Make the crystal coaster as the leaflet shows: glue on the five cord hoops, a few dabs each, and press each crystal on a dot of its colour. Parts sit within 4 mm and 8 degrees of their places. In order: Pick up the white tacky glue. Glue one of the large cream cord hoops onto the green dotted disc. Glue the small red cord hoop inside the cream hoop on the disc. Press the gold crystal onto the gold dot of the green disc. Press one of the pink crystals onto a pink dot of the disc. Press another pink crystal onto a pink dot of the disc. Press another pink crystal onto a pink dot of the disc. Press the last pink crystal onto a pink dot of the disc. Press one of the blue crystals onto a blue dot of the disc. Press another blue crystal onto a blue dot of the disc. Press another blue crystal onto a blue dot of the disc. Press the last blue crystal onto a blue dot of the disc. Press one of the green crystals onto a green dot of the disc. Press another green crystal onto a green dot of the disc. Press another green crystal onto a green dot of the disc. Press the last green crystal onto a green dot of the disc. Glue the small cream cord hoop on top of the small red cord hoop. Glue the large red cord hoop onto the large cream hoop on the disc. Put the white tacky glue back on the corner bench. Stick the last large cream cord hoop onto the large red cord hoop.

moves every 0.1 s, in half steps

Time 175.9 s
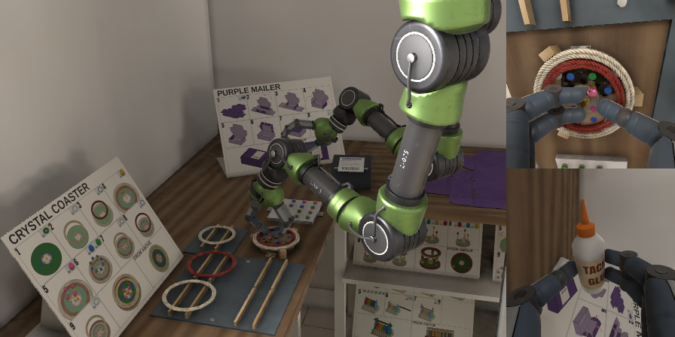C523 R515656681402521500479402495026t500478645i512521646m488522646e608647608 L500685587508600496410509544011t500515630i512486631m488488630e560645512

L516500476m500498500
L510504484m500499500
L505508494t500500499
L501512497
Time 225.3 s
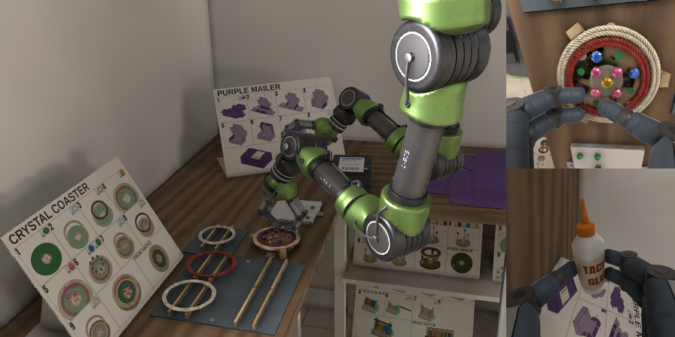C523 R515656681402521500479402495026t500478645i512521646m488521646e608647608 L509683593507600496410509543012t500516630i512486631m488487630e562645514

L527494638504500505500
L524494637504500505500
L524494637504500505500
L526494634504500505500
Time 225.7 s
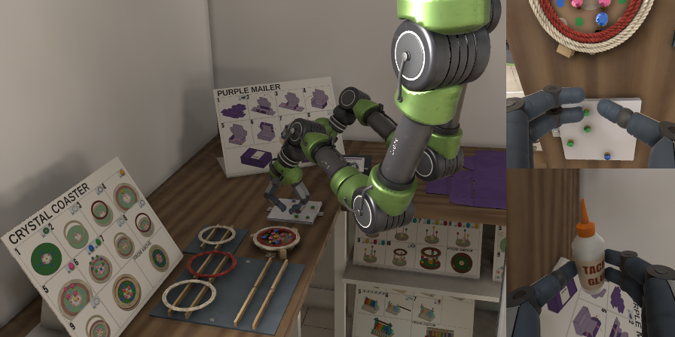C523 R515656681402521500479402495026t500478645i512521646m488521646e608647608 L513682616505600497410506543012t500515630i512486631m488487630e558639531

L525494631504500505500
L523494619504500505500
L519494601506500505500
L516496583
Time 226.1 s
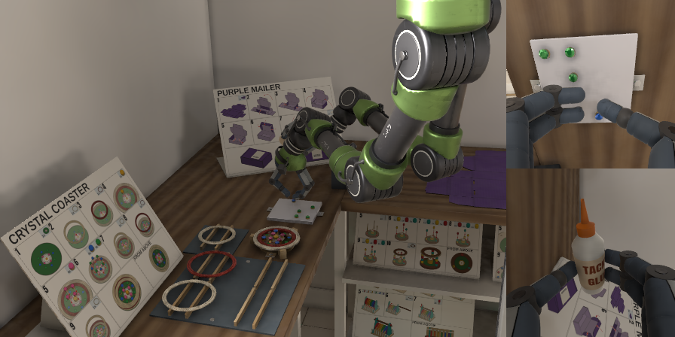C523 R515656681402521500479402495026t500478645i512521646m488521646e608647608 L516682637502600498410503543012t500515630i512486631m488487630e557630548

L515500567503502503500
L510508551503500503500
L508522533
L504530518
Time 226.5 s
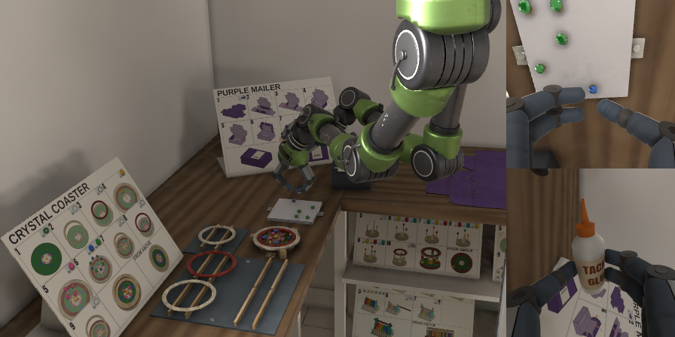C523 R515656681402521500479402495026t500478645i512521646m488521646e608647608 L518683647500600499410501544012t500515630i512486631m488487630e556623556

L502534506
L502532499
L501528497
L501520497
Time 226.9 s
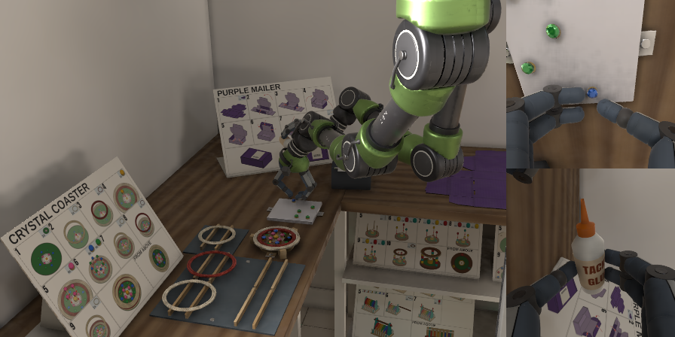C523 R515656681402521500479402495026t500478645i512521646m488521646e609647608 L518689648500600500410500544012t500515630i512486631m488487630e556621558

hold
hold
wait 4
L501496497
hold
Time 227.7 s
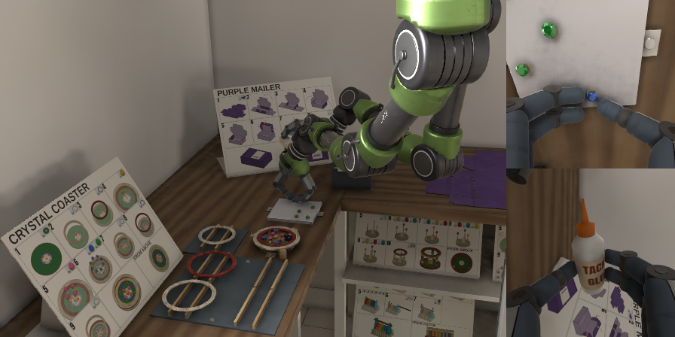C523 R515656681402521500479402495026t500478645i512521646m488521646e608647608 L518691648500600500410500544012t500515630i512486631m488487630e556621558

hold
hold
L499498496t500495500i500504500m500504500
Li500505500m500505500
Lt500495500i500505500
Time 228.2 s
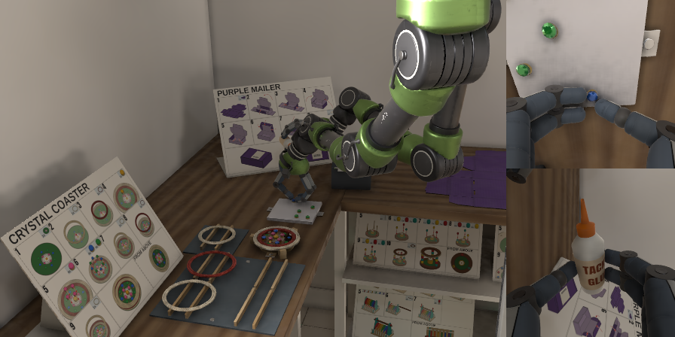C523 R515656681402521500479402495026t500478645i512521646m488521646e608647608 L518690648500600500410500544008t500513630i512487631m488488630e556621558

Lt500495500i500505500m500505500
Lt500495500i500501500m500505500
Lt500499499i500501499m500499500
L501496497t500498498i500503498m500500499
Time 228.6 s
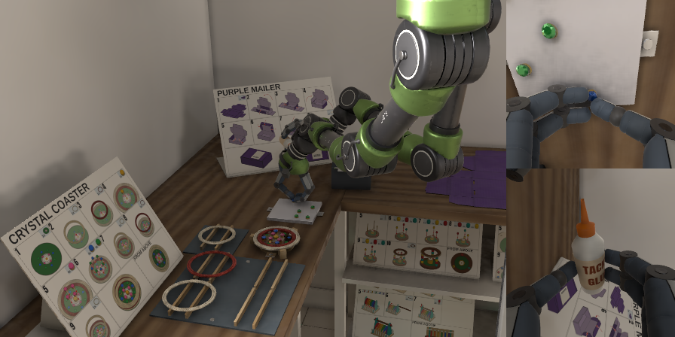C523 R515656681402521500479402495026t500478645i512521646m488521646e608647608 L518690648500600500410500544000t500508630i512489632m488494630e556621558

L501492497t500498497i500504497m500500499
L501484497t500497498
L501478496
L501480496
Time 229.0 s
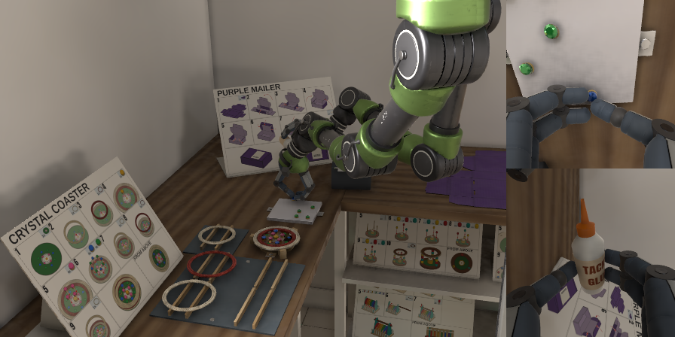C523 R515656681402521500479402495026t500478645i512521646m488521646e608647608 L518688648500600500410500544000t500509629i512489631m488493630e556622557

hold
hold
hold
L499476469
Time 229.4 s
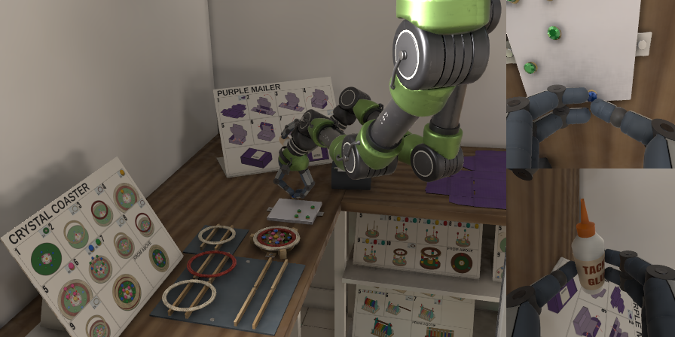C523 R515656681402521500479402495026t500478645i512521646m488521646e608647608 L518687648500600500410500544000t500509629i512489631m488493630e556622557

L495458437
L491460398
L488476376
L488490361
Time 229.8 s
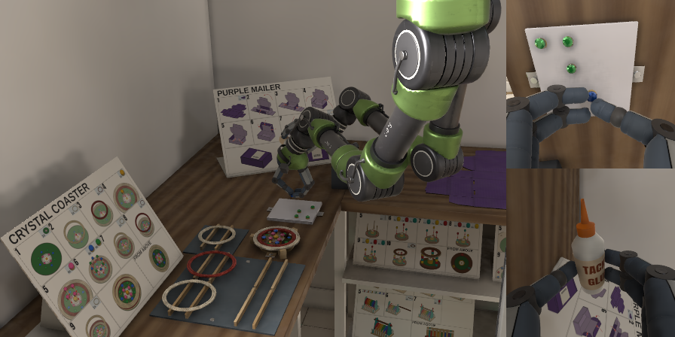C523 R515656681402521500479402495026t500478645i512521646m488521646e608647608 L516682635500600500410500544000t500509629i512489631m488493630e558632544

L486496357
L488498361498502501500
L486500368
L488500384
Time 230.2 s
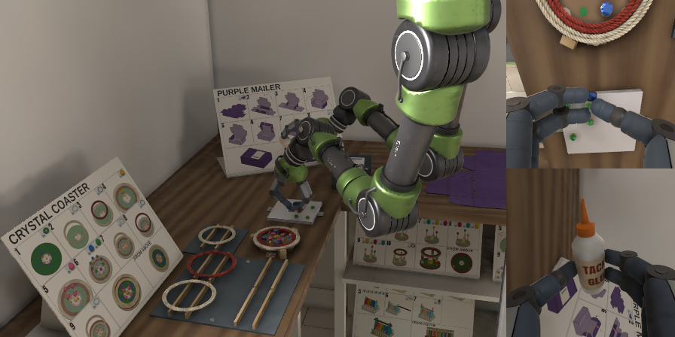C523 R515656681402521500479402495026t500478645i512521646m488521646e608647608 L514681612500600500410500544000t500509629i512489631m488493630e561642525

L490500402
L491498419
L493498433
L496500440
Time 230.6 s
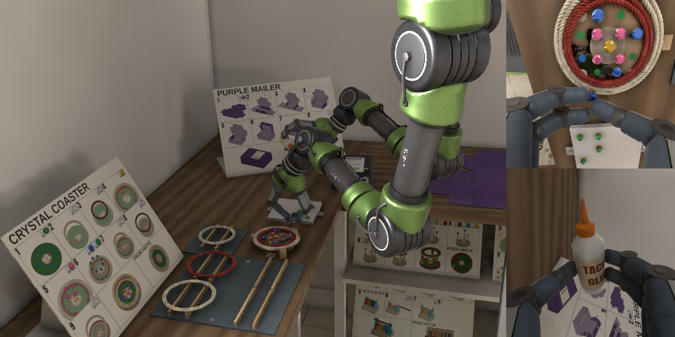C523 R515656681402521500479402495026t500478645i512521646m488521646e608647608 L512681597500600500410500544000t500509629i512489631m488493630e564646513

L496504449
L496512461
L497518471
L499522484
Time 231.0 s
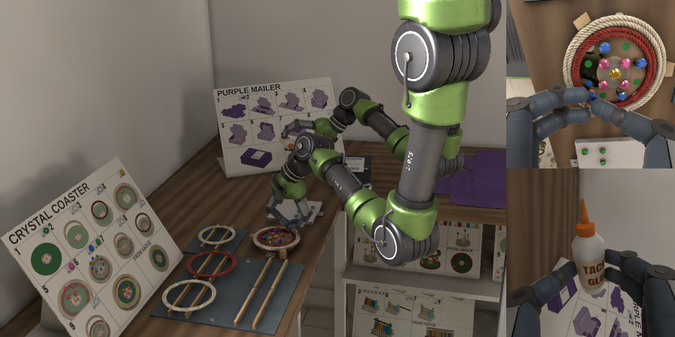C523 R515656681402521500479402495026t500478645i512521646m488521646e608647608 L511683590500600500410500544000t500509629i512489631m488493630e566647508

L501522491
hold
L501508497
hold
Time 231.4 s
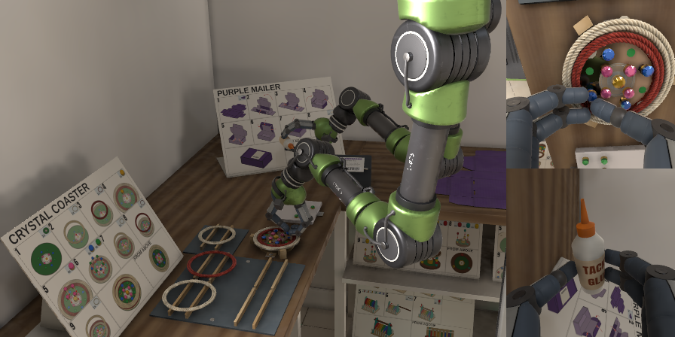C523 R515656681402521500479402495026t500478645i512521646m488521646e608647608 L512686589500600499410500544000t500509629i512489631m488493630e567647507

hold
hold
Lt500498499i500504498
L501498497502498499500t500499500i500501500
Lt500501500i500499500m500499500
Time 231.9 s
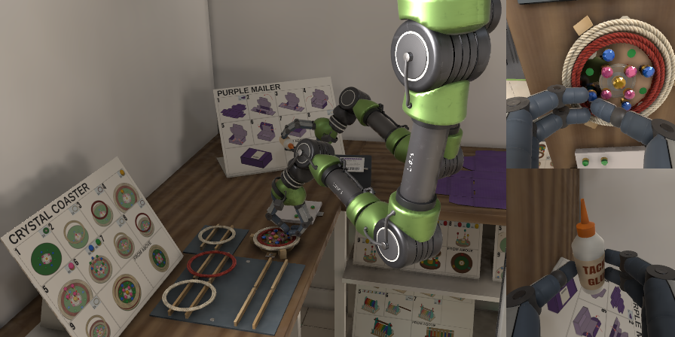C523 R515656681402521500479402495026t500478645i512521646m488521646e608647608 L512686589500600500410500544000t500509629i512489631m488493630e567647507

L499498498499498498500t500502500i500497500m500497500
L500494500494500489500t500504500i500496500m500496500
L499490498490500482500t500506500m500494501
L507490489492500482500
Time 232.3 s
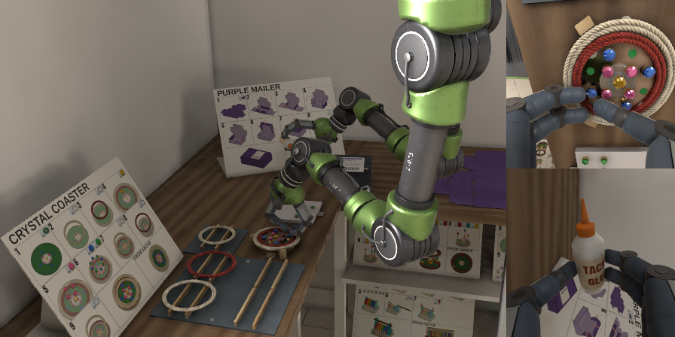C523 R515656681402521500479402495026t500478645i512521646m488521646e608647608 L511685589505600498410505543007t500512629i512486631m488490630e565646509

L516496478
L517500480i500500499m500498500
L512504486
L505508494m500499500
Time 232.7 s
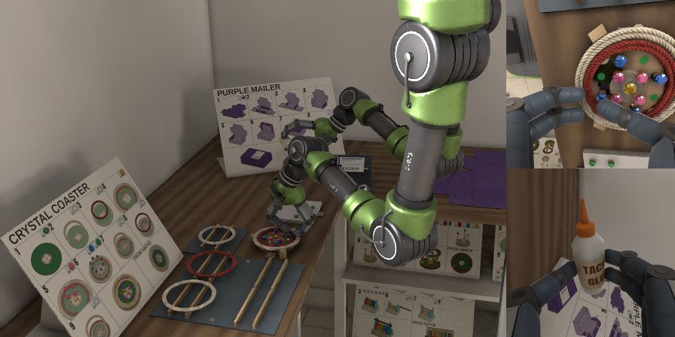C523 R515656681402521500479402495026t500478645i512521646m488521646e608647608 L514685587510599495410511543012t500515629i512486631m488487630e565647508

L501512497
L499510498
hold
hold
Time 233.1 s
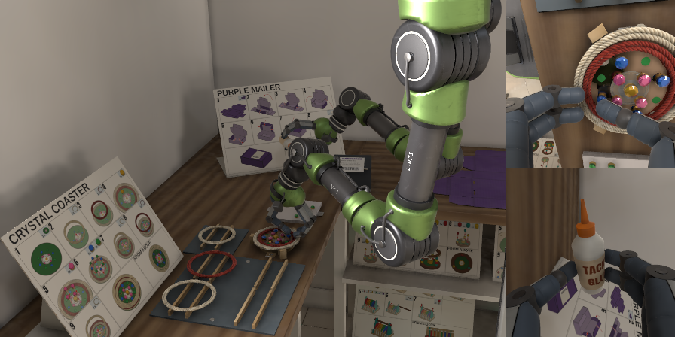C523 R515656681402521500479402495026t500478645i512521646m488521646e608647608 L514686587509599496410510543011t500514628i512486630m488486630e565647508

Lt500501502
Lt500502502
hold
L503496497t500502502
L503480497
L505472517t500503502
L508474558501500504500t500501501
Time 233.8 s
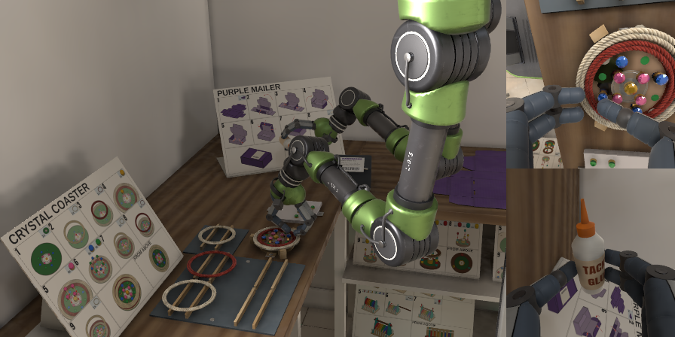C523 R515656681402521500479402495026t500478645i512521646m488521646e608647608 L514684587510599495410511543013t500516630i512486630m488486630e565647509

L513484594502500506500t500500499
L515488615504500505500t500499499
L515490613504500505500
L516492602504500505500
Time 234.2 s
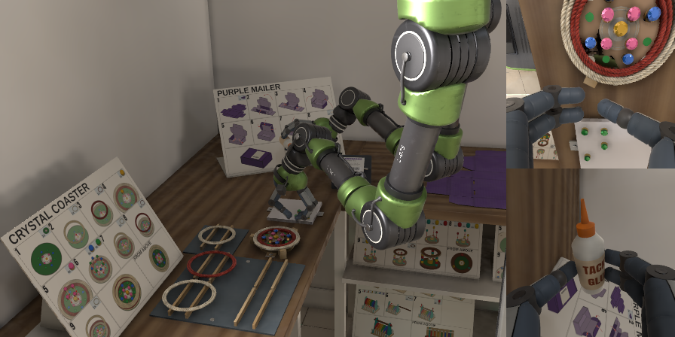C523 R515656681402521500479402495026t500478645i512521646m488521646e608647608 L516682604507600496410508543013t500516629i512486630m488486630e561643521

L513494586504500505500
L512494572504500505500
L508498558
L507506548
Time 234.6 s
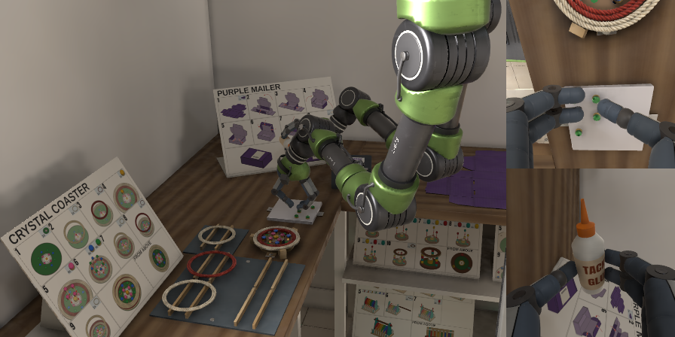C523 R515656681402521500479402495026t500478645i512521646m488521646e608647608 L518681618504600498410505543013t500515629i512486630m488486630e560639531

Rt500508498i500493498m500494499 L505518534
L504526520501500502500
L502532508
L503530501
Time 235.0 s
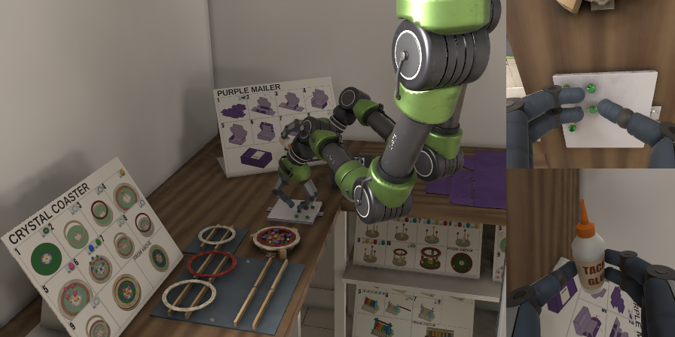C523 R515656681402521500479402495026t500478645i512521646m488521646e608647608 L518685623503600498410504543013t500515629i512486630m488486630e559638535

L501526497
L501522497
L501516497
hold
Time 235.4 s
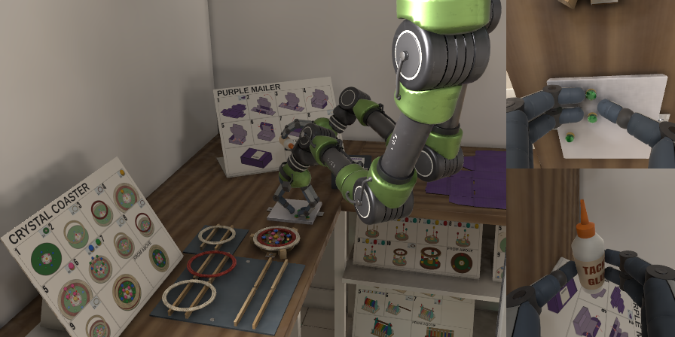C523 R515656681402521500479402495026t500478645i512521646m488521646e608647608 L518690623503600498410504543013t500515629i512486630m488486630e560638534

hold
hold
hold
Lt500495500i500505500m500505500
L501500497502502499500
